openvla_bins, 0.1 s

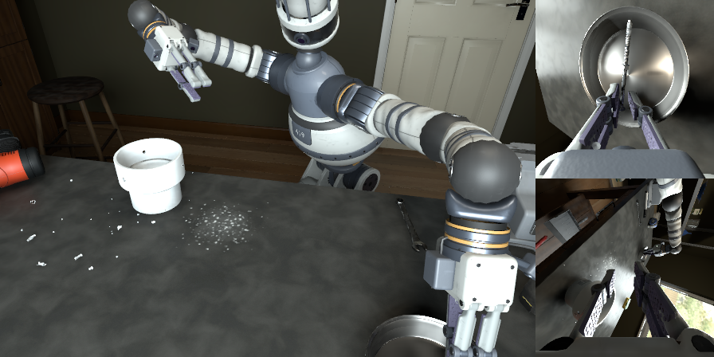R -153 -193 799, 56 77 -29, 43 -57 -70, 30. L 222 221 439, -6 99 11, 1 -11 99, 17. Camera 460, 0 -84 -54

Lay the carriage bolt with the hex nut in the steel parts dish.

128 128 128 128 128 128 64 128 123 127 128 128 128 36
